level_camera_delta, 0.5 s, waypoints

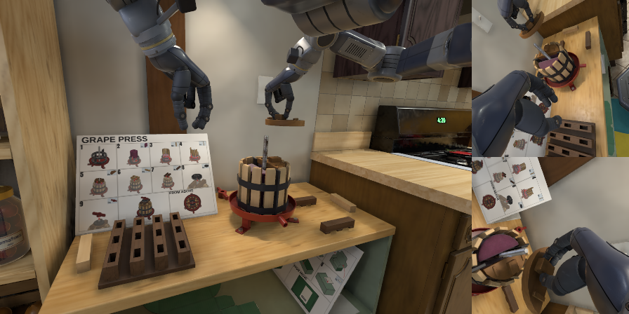R 136 27 702, 19 95 24, -80 1 60, 18, tips 14 28 124, 23 61 126, 6 61 125, -10 43 56, -22 42 51. L -87 40 450, 0 100 0, -61 0 -79, 22, tips 15 -28 125, 24 -65 125, 7 -65 126, -10 -40 66, -22 -39 60. Base. Camera 383, 1 23 97, 100 -4 0

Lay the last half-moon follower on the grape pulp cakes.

R423503483501544501485t502523492i498487495m500491496r499500500l500500500 L500500500500500500501t500501500i500500500m500500500r500500500l500500500 B500500500
